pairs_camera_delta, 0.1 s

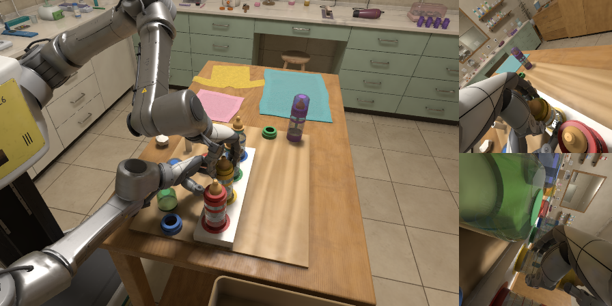R -23 92 775, 89 44 11, 22 -63 75, 47, tips 13 18 134, 25 81 135, 6 81 135, -11 81 131. L -16 36 724, -3 76 65, -65 48 -59, 48, tips 13 -18 134, 26 -83 135, 7 -82 135, -11 -43 71. Base. Camera 1499, 2 -77 -64

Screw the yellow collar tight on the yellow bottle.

R: position x=+0 y=+0 z=+0 rotation rx=-0.2 ry=+0.0 rz=+0.0 grip=-15 thumb thumb_x=-4 thumb_y=+23 thumb_z=-5 index index_x=-1 index_y=-13 index_z=-3 middle middle_x=+0 middle_y=-7 middle_z=-1 ring ring_x=+0 ring_y=-4 ring_z=-1 | L: position x=+0 y=+0 z=+0 rotation rx=-1.0 ry=+21.7 rz=+17.7 grip=-16 thumb thumb_x=+1 thumb_y=-18 thumb_z=-3 index index_x=-1 index_y=+8 index_z=-1 middle middle_x=+0 middle_y=+7 middle_z=-2 ring ring_x=+0 ring_y=+0 ring_z=-3 | base forward=+0 left=+0 turn_left=+0.0
